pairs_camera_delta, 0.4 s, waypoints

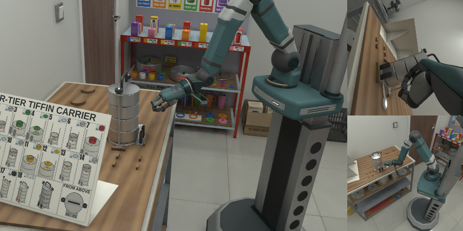R -73 -17 1406, -65 64 41, -61 -12 -79, 0, tips 18 38 105, 20 50 107, 7 43 68. Base. Camera 1620, 6 -89 -45

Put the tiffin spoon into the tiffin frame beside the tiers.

position x=-9 y=-9 z=+58 rotation rx=-19.8 ry=+21.8 rz=-5.3 thumb thumb_x=+0 thumb_y=+1 thumb_z=+0 index index_x=+0 index_y=-1 index_z=-1 middle middle_x=+0 middle_y=+0 middle_z=-1 | base forward=+0 left=+0 turn_left=+0.0
